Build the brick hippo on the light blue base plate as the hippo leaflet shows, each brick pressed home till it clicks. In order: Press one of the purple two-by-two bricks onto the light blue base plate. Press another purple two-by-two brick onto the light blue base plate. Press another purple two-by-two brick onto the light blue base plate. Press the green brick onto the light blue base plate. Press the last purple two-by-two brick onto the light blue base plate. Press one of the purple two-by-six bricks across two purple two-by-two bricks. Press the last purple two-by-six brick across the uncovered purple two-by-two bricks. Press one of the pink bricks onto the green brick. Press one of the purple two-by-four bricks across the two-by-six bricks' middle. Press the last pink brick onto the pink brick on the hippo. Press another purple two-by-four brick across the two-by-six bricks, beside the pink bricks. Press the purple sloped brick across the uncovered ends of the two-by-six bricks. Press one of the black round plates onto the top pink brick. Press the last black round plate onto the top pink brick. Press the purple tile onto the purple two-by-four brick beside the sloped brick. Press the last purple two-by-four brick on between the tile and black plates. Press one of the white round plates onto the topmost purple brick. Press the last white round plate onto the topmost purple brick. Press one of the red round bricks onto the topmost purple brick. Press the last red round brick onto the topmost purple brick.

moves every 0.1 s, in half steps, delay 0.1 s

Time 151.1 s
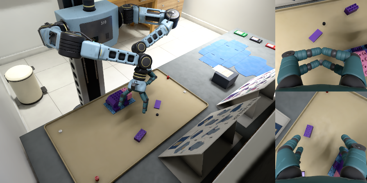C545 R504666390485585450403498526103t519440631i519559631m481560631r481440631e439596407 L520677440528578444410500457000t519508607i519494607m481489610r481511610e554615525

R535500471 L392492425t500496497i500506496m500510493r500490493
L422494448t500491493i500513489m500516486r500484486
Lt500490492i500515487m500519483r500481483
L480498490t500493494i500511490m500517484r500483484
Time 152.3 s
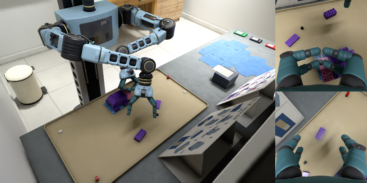C545 R512666383495586450400500510103t519440631i519559631m481560631r481440631e441598408 L499676426527578443410500457002t519510608i519492607m481489610r481511610e546617500

hold
Lt500495497i500507495m500516487r500484487
Lt500499500i500502499m500512491r500488491
Lt500502502i500498502m500507495r500493495
Lt500504503i500494504m500503498r500497498
Lt500504502i500495503
L497498503
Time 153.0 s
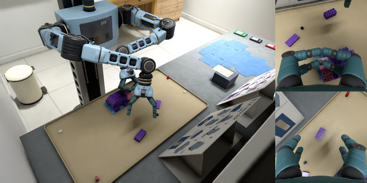C545 R512666383495586450400500510103t519440631i519559631m481560631r481440631e441598408 L499676426527578443410500457000t519508606i519495605m481489610r481511610e546617500

Lt500496497i500505496m500510493r500490493
Lt500491492i500513489m500516486r500484486
Lt500489491i500516486m500519483r500481483
Lt500492494i500511490
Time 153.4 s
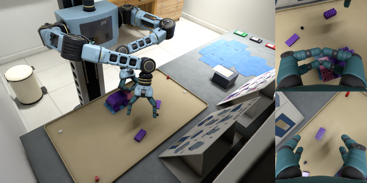C545 R512666383495586450400500510103t519440631i519559631m481560631r481440631e441598408 L499676426527578443410500457000t519507605i519495605m481489610r481511610e546617500

Lt500496498i500506496m500516487r500484487
L499500502t500499500i500501499m500512491r500488491
L500502500t500502502i500497502m500507495r500493495
L501506498t500505503i500494504m500503498r500497498
L501510498
L500510500t500501500i500499500m500506495r500494495
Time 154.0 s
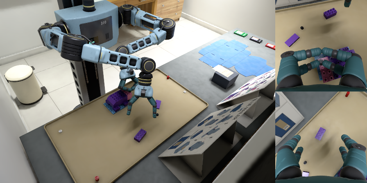C545 R512666383495586450400500510103t519440631i519559631m481560631r481440631e441598408 L499676426527578443410500457001t519510607i519493606m481489610r481511610e546617500

L499510502t500493495i500509493m500513489r500487489
L497510501t500488491i500515486m500518483r500481483
L497510501i500514489m500519483
L497512501t500494497i500509494m500517485r500482485
